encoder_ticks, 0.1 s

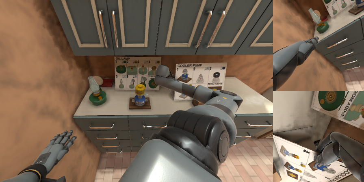R joints -35 69 22 100 19 -88 0, 239 -763 146, -74 -56 -37, 67 -57 -47, 0, tips 17 34 123, 24 50 124, 6 49 125, -13 42 57. L joints 11 40 -47 143 12 -77 34, 415 34 103, 12 -6 -99, -82 56 -13, 29, tips 58 -103 74, 34 -145 95, 6 -153 102, -22 -144 97. Torso joints 708. Base. Head -52 41. Camera 102 -66 591, 47 -59 -66, -78 -62 0
1646,2837,2297,3189,2266,1041,2045,0,17,34,123,24,50,124,6,49,125,-13,42,57,2172,2503,1514,3674,2182,1177,2439,29,58,-103,74,34,-145,95,6,-153,102,-22,-144,97,708,0,0,2048,1461,2519

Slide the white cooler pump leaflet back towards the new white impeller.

1674,2860,2261,3200,2280,1014,2073,0,17,43,121,24,47,123,6,43,122,-13,41,57,2172,2503,1514,3674,2182,1177,2439,29,58,-104,74,33,-144,95,6,-152,102,-22,-144,96,708,0,0,2048,1461,2519
